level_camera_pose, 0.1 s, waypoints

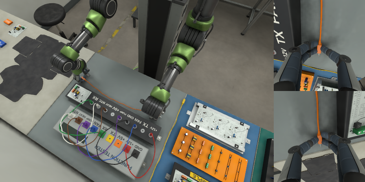R -342 780 453, -13 99 -3, -59 -10 -80, 5, tips 0 -10 143, 12 12 146, -12 12 146. L 95 780 217, 4 99 -13, 38 11 92, 6, tips 0 11 143, 12 -12 146, -12 -11 146. Base. Camera 796, -1 91 42, 100 1 0
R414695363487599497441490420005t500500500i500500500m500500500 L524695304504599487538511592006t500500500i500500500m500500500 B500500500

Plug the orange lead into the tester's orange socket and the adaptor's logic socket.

R414695363487599497441490420000t500530480i500472485m500473485 L524695304503599485538513591000t500469480i500527486m500527486 B501500500
